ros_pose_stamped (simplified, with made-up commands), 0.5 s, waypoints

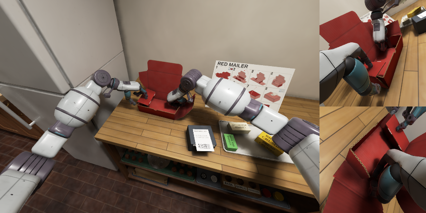R 773 -141 25, 21 -36 -91, 32 90 -28, 0, tips 24 43 132, 28 65 134, 9 55 78. L 779 107 80, 9 -28 -96, -34 89 -30, 38, tips 22 -18 153, 22 -99 155, 9 -54 92. Base. Head -2 44. Camera 192 -2 594, 71 -2 -70, -3 -100 0
right_pose: {position: {x: 0.7726, y: -0.1408, z: 0.0252}, orientation: {x: 0.145, y: 0.967, z: -0.165, w: 0.131}}
right_gripper: {position: 0.0000}
right_thumb: {thumb_x: 0.0240, thumb_y: 0.0435, thumb_z: 0.1323}
right_index: {index_x: 0.0280, index_y: 0.0647, index_z: 0.1337}
right_middle: {middle_x: 0.0088, middle_y: 0.0554, middle_z: 0.0785}
left_pose: {position: {x: 0.7794, y: 0.1072, z: 0.0802}, orientation: {x: -0.180, y: 0.972, z: -0.148, w: 0.020}}
left_gripper: {position: 0.0383}
left_thumb: {thumb_x: 0.0217, thumb_y: -0.0177, thumb_z: 0.1530}
left_index: {index_x: 0.0216, index_y: -0.0988, index_z: 0.1546}
left_middle: {middle_x: 0.0087, middle_y: -0.0541, middle_z: 0.0924}
base: {forward: 0.0000, left: 0.0000, turn_left: 0.000}
head: {pan: -0.029, tilt: 0.776}

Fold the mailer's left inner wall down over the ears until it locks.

right_pose: {position: {x: 0.7730, y: -0.1428, z: 0.0177}, orientation: {x: 0.144, y: 0.966, z: -0.170, w: 0.128}}
right_gripper: {position: 0.0007}
right_thumb: {thumb_x: 0.0249, thumb_y: 0.0581, thumb_z: 0.1260}
right_index: {index_x: 0.0308, index_y: 0.0520, index_z: 0.1265}
right_middle: {middle_x: 0.0088, middle_y: 0.0555, middle_z: 0.0788}
left_pose: {position: {x: 0.7960, y: 0.1025, z: 0.0785}, orientation: {x: -0.091, y: 0.984, z: -0.153, w: 0.020}}
left_gripper: {position: 0.0284}
left_thumb: {thumb_x: 0.0217, thumb_y: -0.0261, thumb_z: 0.1526}
left_index: {index_x: 0.0222, index_y: -0.0914, index_z: 0.1540}
left_middle: {middle_x: 0.0087, middle_y: -0.0537, middle_z: 0.0898}
base: {forward: -0.0001, left: -0.0001, turn_left: -0.001}
